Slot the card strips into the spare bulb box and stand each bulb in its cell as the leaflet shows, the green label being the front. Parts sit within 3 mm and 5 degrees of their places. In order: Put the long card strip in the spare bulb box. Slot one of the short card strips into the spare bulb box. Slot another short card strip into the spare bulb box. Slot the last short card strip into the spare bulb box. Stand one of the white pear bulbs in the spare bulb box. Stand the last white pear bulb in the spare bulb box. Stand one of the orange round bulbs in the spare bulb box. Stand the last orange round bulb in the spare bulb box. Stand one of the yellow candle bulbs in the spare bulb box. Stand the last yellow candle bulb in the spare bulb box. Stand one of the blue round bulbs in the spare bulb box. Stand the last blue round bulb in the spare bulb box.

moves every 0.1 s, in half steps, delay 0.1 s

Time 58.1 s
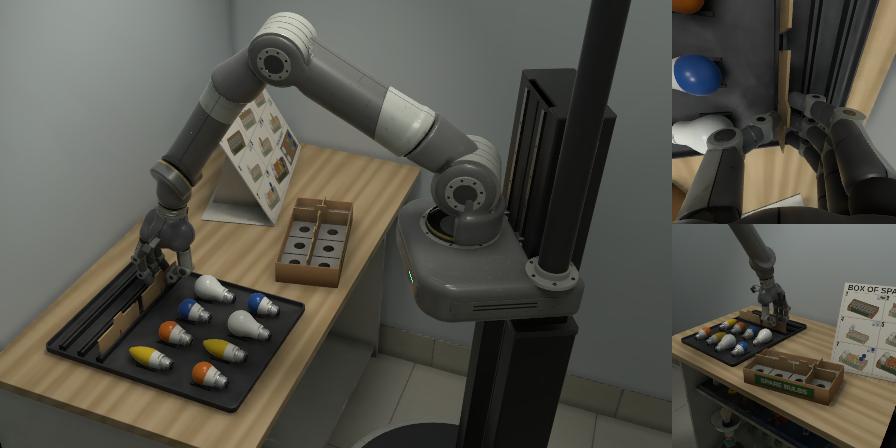C534 R415774609480598508409478535002t500486676i530512678m500512678r470512678e486629579

Rt500504498i500498499m500498499r500498499
Rt500511494i500495497m500495497r500495497
Rt500519489i500491495m500491495r500491495
Rt500521489i500490495m500490495r500490495
Ri500490496m500490496r500490496
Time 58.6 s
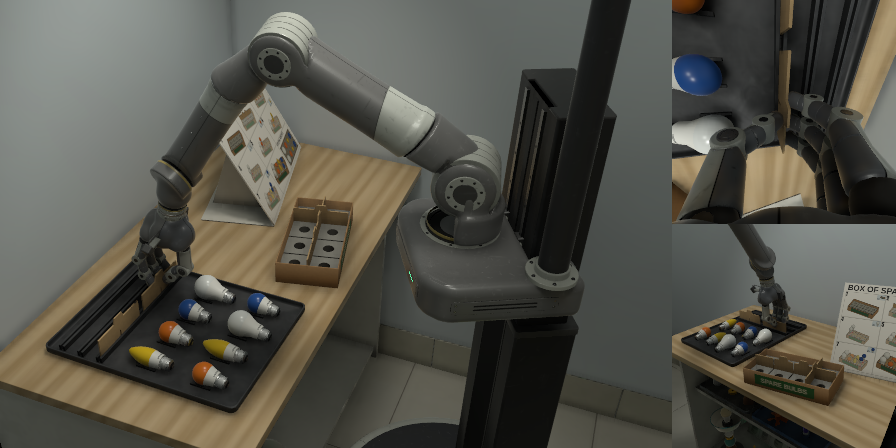C534 R415774609480598508409478535000t500489675i530510677m500510678r470510677e486629579

Rt500519490
hold
Rm500490496
hold
R499498502
R500490500
R500480500
R503458499
R507438500
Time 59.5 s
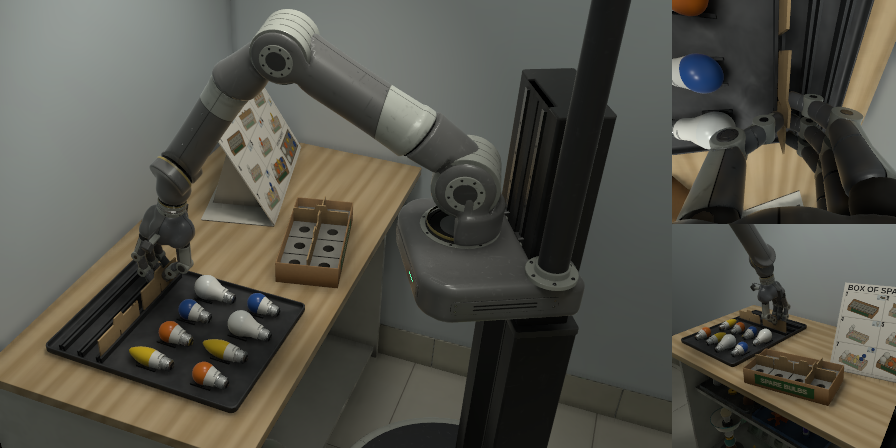C534 R415769609480598508409478535000t500489675i530510677m500510677r470510677e488626578

R521430504499506502500
R535428513498514503500
R555438528497524508500
R574452540498534511500
R585462545496538510500
